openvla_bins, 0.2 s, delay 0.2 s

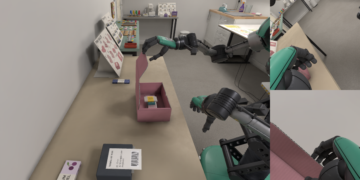R 64 -170 767, -74 57 34, -66 -53 -54, 38, tips 15 20 124, 21 74 125, 4 72 125, -13 73 121, -28 71 110. L 256 109 592, 3 74 68, -18 67 -72, 72, tips 15 -3 124, 21 -90 125, 4 -90 125, -13 -91 122, -28 -92 108. Base. Camera 560, 0 -84 -55

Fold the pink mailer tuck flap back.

142 127 128 129 126 132 107 128 128 128 128 128 128 128 128 128 128 128 128 128 128 128 128 128 128 128 128 128 192 128 128 128 128 128 128 128 128 128 128 128 128 128 128 128 128 128 128
